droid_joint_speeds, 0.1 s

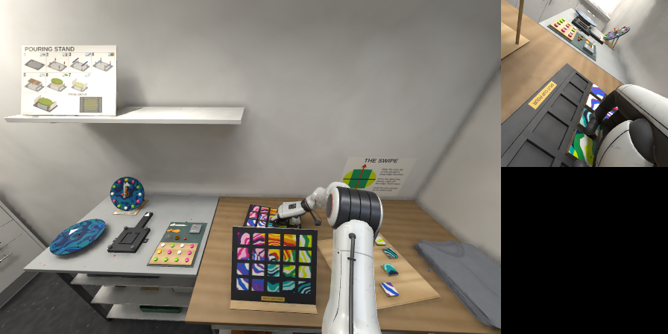R joints 16 46 85 29 74 -145, 675 -8 23, 5 9 -99, 20 98 10, 28, tips 24 33 155, 24 100 157, 9 63 92, -14 60 81, -32 59 73. Torso joints 500. Base. Camera 33 158 792, 87 2 -50, 3 -100 0

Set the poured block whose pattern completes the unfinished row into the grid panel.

[0.00, 0.00, 0.00, 0.00, 0.00, 0.00, 0.80, 0.000, 0.000, 0.000, 0.000, 0.000, 0.000, 0.000, 0.001, 0.028, 0.011, -0.028, 0.023, -0.002, 0.006, -0.024, 0.000, 0.000, 0.000, 0.00]
